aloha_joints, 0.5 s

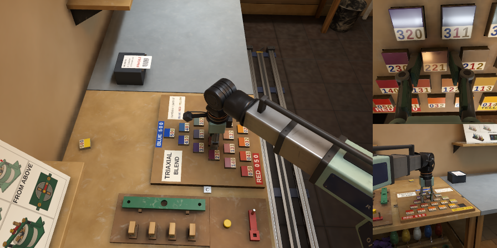R joints 42 87 85 85 0 -87 -42, 517 -421 29, 0 0 -100, 0 -100 0, 42. Torso joints 648. Base. Camera 594 131 842, 2 -60 -80, -100 -3 0
[0.734, 1.521, 0.085, 0.085, 0.002, -1.522, -0.734, 0.44, 0.648, 0.000, 0.000, 0.000]

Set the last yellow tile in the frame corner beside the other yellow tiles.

[0.711, 1.573, 0.091, 0.091, 0.002, -1.572, -0.653, 0.48, 0.648, 0.000, 0.000, 0.000]
